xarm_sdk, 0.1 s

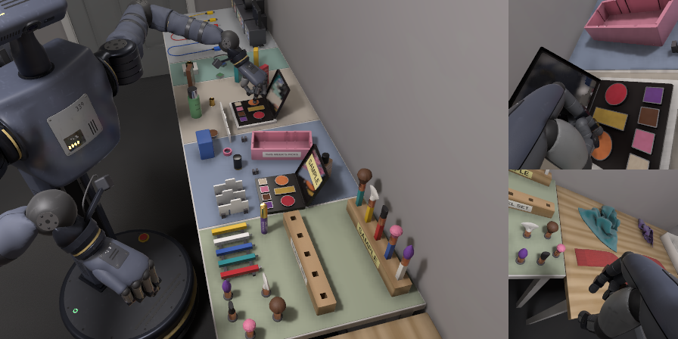R 529 -238 1040, 0 0 -100, 99 17 0, 16, tips 15 25 124, 15 69 126, 7 44 74, -10 40 66, -22 40 59. L 275 590 860, 0 0 -100, -100 1 0, 0, tips 21 -44 80, 17 -47 124, 6 -44 75, -10 -40 66, -22 -39 60. Base. Camera 935 -458 1735, -39 60 -70, 86 51 -4
right.set_servo_cartesian([529.5, -238.3, 1040.4, -180.0, -0.1, 99.8])
right.set_gripper_position(143)
right.move_thumb(14.9, 25.1, 124.3)
right.move_index(15.1, 68.6, 125.7)
right.move_middle(6.6, 43.9, 74.0)
right.move_ring(-9.7, 39.9, 65.7)
right.move_little(-21.6, 39.5, 59.4)
left.set_servo_cartesian([274.8, 589.9, 859.6, -179.9, 0.0, -90.6])
left.set_gripper_position(0)
left.move_thumb(20.6, -43.8, 80.4)
left.move_index(17.4, -47.5, 124.4)
left.move_middle(6.0, -43.8, 74.6)
left.move_ring(-10.3, -39.9, 66.2)
left.move_little(-22.5, -39.0, 59.8)
base.move(0.0, 0.0, 0.0)

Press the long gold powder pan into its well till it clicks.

right.set_servo_cartesian([529.9, -239.8, 1039.5, -180.0, -0.2, 99.8])
right.set_gripper_position(145)
right.move_thumb(15.0, 25.2, 124.3)
right.move_index(15.1, 67.6, 125.6)
right.move_middle(6.5, 44.0, 74.2)
right.move_little(-21.4, 39.5, 59.4)
left.set_servo_cartesian([287.1, 575.5, 854.3, -179.9, 0.1, -90.6])
left.move_thumb(21.4, -44.2, 80.3)
left.move_index(16.8, -48.5, 124.9)
left.move_middle(6.0, -43.4, 74.6)
left.move_ring(-10.3, -39.8, 66.2)
left.move_little(-22.4, -39.1, 60.1)
